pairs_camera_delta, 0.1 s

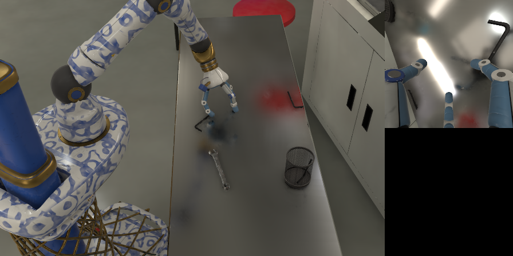R 120 -73 1629, 38 88 29, -46 -9 88, 95, tips 0 -56 147, 48 28 147, -48 28 147. Camera 1855, -5 -73 -68

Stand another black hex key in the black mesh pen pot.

position x=+2 y=+2 z=+3 rotation rx=+0.0 ry=+0.3 rz=-0.3 grip=+1 index index_x=+0 index_y=+0 index_z=+0 middle middle_x=+0 middle_y=+0 middle_z=+0
